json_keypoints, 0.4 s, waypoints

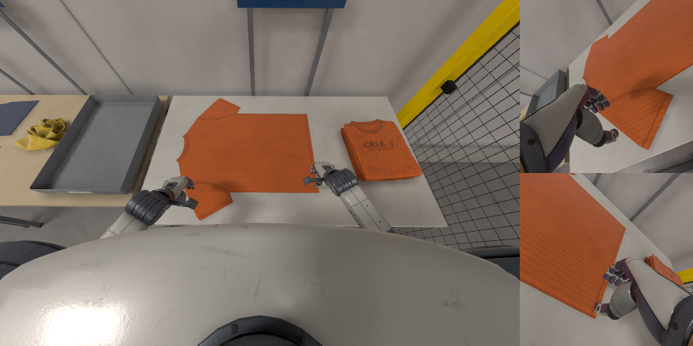R 439 -243 885, 0 0 -100, 100 0 0, 50, tips 15 14 125, 21 79 125, 4 79 125, -12 80 122, -27 82 109. L 339 272 950, 0 0 -100, -100 0 0, 49, tips 15 -15 124, 21 -79 126, 4 -79 125, -12 -80 122, -27 -82 109. Base. Head 0 63. Camera 113 0 1579, 45 0 -89, 0 -100 0
{"right": {"points": [438.7, -242.5, 1005.2, 404.1, -243.0, 885.0, 474.2, -243.0, 885.3], "thumb": [14.8, 14.2, 124.6], "index": [21.0, 79.3, 125.4], "middle": [4.1, 79.3, 125.1], "ring": [-12.4, 80.0, 121.7], "little": [-27.3, 81.6, 109.0]}, "left": {"points": [338.7, 271.4, 1069.9, 304.0, 271.6, 949.9, 373.1, 271.6, 949.8], "thumb": [14.7, -14.9, 124.1], "index": [21.0, -78.9, 125.6], "middle": [4.1, -79.1, 125.1], "ring": [-12.4, -80.1, 121.6], "little": [-27.2, -82.1, 109.0]}, "base": [0.0, 0.0, 0.000], "head": [0.001, 1.101]}

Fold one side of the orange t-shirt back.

{"right": {"points": [438.5, -242.3, 990.1, 403.0, -242.5, 870.2, 472.9, -243.1, 869.9], "thumb": [14.6, 14.1, 124.0], "index": [20.9, 79.5, 124.7], "middle": [4.1, 79.1, 125.4], "ring": [-12.4, 79.8, 121.7], "little": [-27.3, 81.5, 109.0]}, "left": {"points": [329.2, 232.7, 990.3, 294.4, 232.1, 870.3, 363.5, 231.5, 870.2], "thumb": [14.7, -14.6, 124.1], "index": [21.0, -79.0, 125.7], "middle": [4.1, -79.0, 125.4], "ring": [-12.5, -79.9, 121.6]}, "head": [0.000, 1.098]}
